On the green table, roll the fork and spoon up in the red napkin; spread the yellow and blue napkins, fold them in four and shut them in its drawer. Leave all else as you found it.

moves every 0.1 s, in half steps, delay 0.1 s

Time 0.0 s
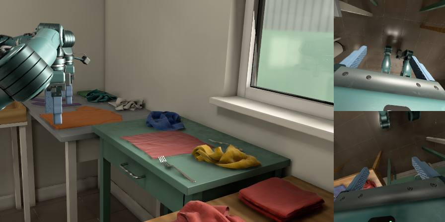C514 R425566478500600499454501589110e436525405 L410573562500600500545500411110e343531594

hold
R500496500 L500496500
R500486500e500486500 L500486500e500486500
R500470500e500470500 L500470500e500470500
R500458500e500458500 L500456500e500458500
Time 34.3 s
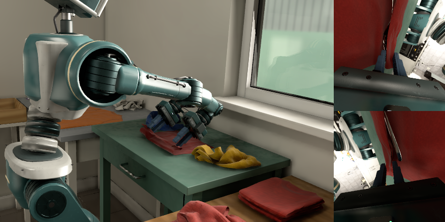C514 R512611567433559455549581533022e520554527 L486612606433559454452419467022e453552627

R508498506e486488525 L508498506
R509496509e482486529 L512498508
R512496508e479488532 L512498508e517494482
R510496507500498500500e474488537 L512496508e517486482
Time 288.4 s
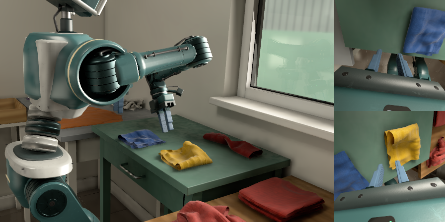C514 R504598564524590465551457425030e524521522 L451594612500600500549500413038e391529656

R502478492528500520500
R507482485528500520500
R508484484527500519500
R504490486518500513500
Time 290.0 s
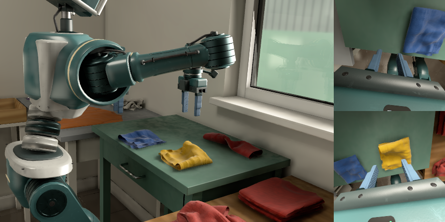C514 R528575553501600498556498417069e533517478 L451594612500600500549500413038e391529656

R542470484
hold
hold
hold
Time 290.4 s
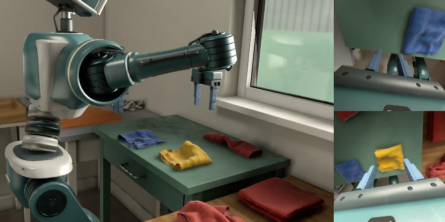C514 R535570550500600500556500417070e533516475 L451594612500600500549500413038e391529656

hold
hold
B497500500
B491500500
B482500500
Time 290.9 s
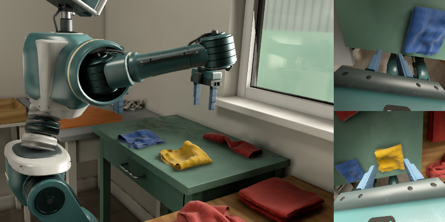C514 R534570550500600500556500417070e532516474 L450594611500600500549500413038e390529655

B472500500
B462500500
B453500500
B446500501
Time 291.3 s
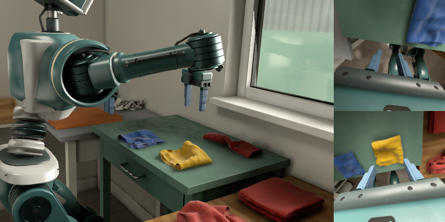C514 R524570543500600500556500417070e524516469 L440594604500600500549500413038e382529650

B441500501
B436500500
B432500500
B429500500
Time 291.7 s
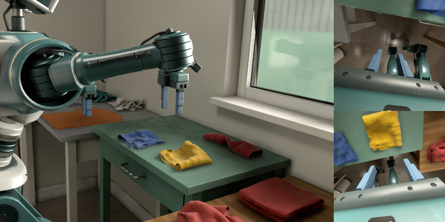C514 R500570527500600500556500417070e498516452 L416594588500600500549500413038e356529632

B428500501
B429500501
B431500501
B434500500
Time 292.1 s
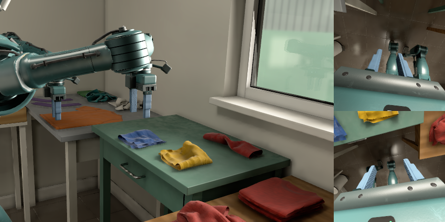C514 R475570510500600500557500418070e473516435 L391594571500600500549500413038e330529615

B438500500
B444500500
B452500500
B460500500
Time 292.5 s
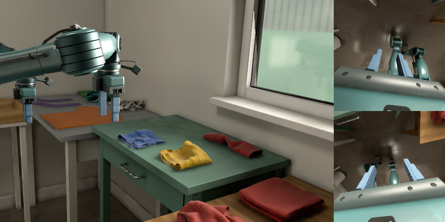C514 R455570497500600500557500418070e453516422 L371594558500600500549500413038e311529602

B468500500
B477500500
B488500500
hold
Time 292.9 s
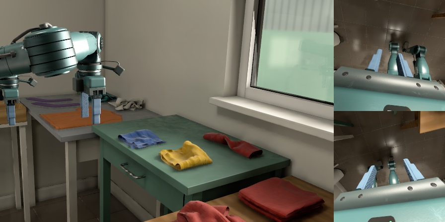C514 R446570491500600500557500418070e445516416 L362594552500600500549500413038e302529596

hold
hold
hold
hold
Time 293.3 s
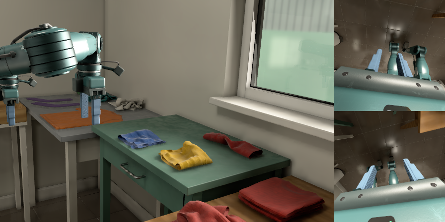C514 R447570491500600500557500418070e445516416 L363594552500600500549500413038e302529596

hold
hold
R500508500e500508500 L500508500e500508500
R500522500e500522500 L500522500e500522500
R500538500e500538500 L500538500e500538500
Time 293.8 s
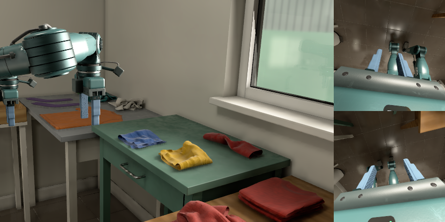C514 R446571491500600500557500418070e445517416 L363595552500600500549500413038e302529596

R500550500e500546500 L500550500e500546500
R500558500e500552500 L500558500e502552501
R500554500e500550500 L500554500e500550500
R500550500e500550500 L500550500e500548500
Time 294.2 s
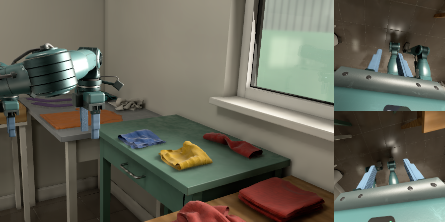C514 R446584491500600500557500418070e445529416 L363608552500600500549500413038e303541596

R500546500e500548500 L500544500e500546500
R500544500e500546500 L500544500e500546500
R500538500e500542500 L500538500e498542499
R500524500e498532499 L500526500e498534499
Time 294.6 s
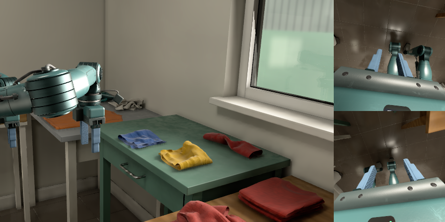C514 R446593491500600500557500418070e445538416 L363617552500600500549500413038e302550596

hold
R500500500
R500500500
hold
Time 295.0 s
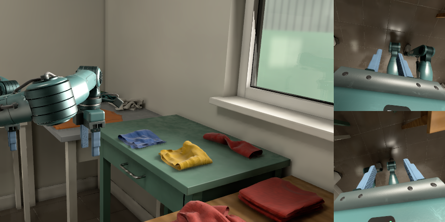C514 R446594491500600500557500418070e445540416 L363618552500600500549500413038e302552596

hold
L523508502509512495497
L548514507518524489497
L560516508522530486500
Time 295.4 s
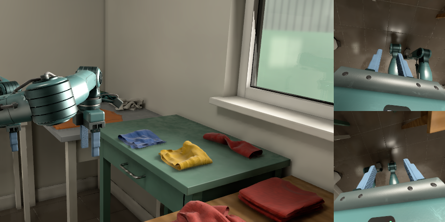C514 R446594491500600500557500418070e445540416 L366619553502600504544502410035e304552596

L560516508522530486500
L561514506522530486500
L561514506522530486500
L563514507520530485500
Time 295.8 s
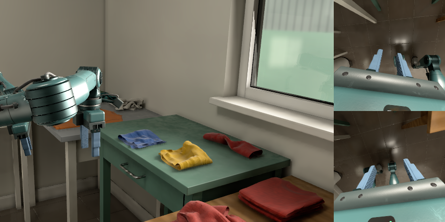C514 R446594491500600500557500418070e445540416 L380622554516597519522515404035e318553595

L561514506520530485500e544500490
L562514504522530486500
L563512503522530486500
L563512503522530486500
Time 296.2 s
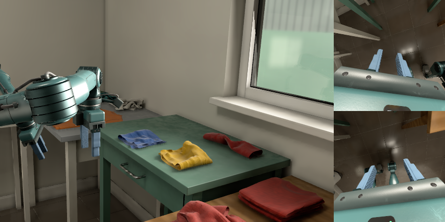C514 R446594491500600500557500418070e445540416 L393625555531591528503528404035e328554593

L562512504522530486500
L563510503522530486500
L563510503521530488500
L563510503525524489500e543504483
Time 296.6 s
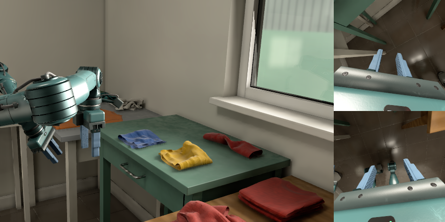C514 R446594491500600500557500418070e445540416 L406628555546582533486544411035e335556591

L562510504528520493500e553500476
L560510504529518494500
L560510504529518494500
L561510502529516494500
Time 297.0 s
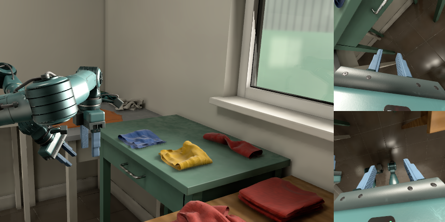C514 R446594491500600500557500418070e445540416 L419630556556572542477561424035e346557585

L561508502530516496500
L561508502530516496500
L562508500531518495500e547506465
L562508500529518494500
